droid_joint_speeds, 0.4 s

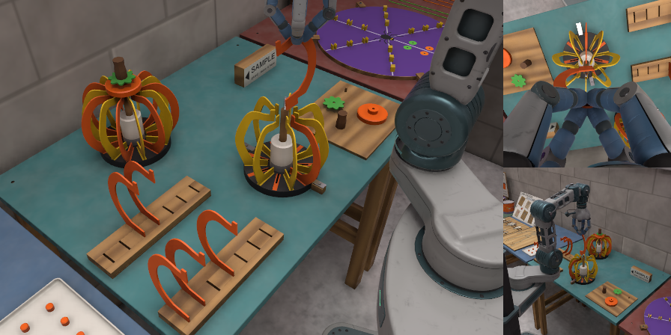R joints 58 -42 -12 98 1 93 -28, 403 -216 349, 1 0 -100, 98 20 1, 5, tips 0 -12 156, 11 0 157, 0 12 157, -12 0 156. Torso joints 579. Base. Camera 249 542 748, 22 -70 -69, -95 -30 1

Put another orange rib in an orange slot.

[0.13, 0.40, -0.41, 0.80, -0.20, -0.40, 1.00, 1.00, 0.000, 0.000, 0.000, 0.000, 0.000, 0.000, 0.000, 0.000, 0.000, 0.000, 0.000, 0.000, 0.001, 0.000, 0.000, 0.000]
